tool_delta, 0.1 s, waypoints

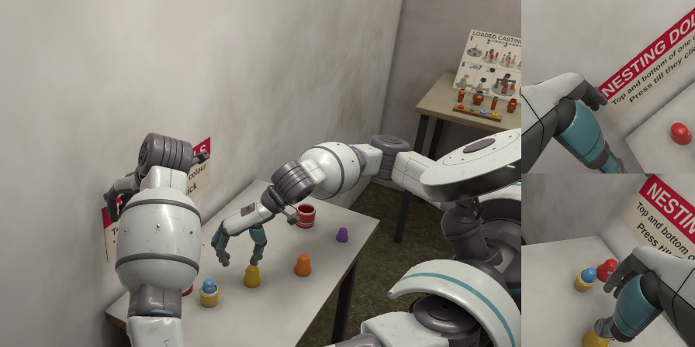R -7 914 1112, -2 100 0, -100 -2 -1, 50, tips 21 23 154, 30 93 155, 5 92 155. L -225 734 995, 0 100 0, 77 0 -64, 119, tips 22 14 152, 30 -130 154, 6 -130 154. Camera 1018, 3 51 86, 100 -5 0

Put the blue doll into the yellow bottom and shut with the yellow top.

R480475510498498500501t500500500i500500500m500500500 L500500500500500500500
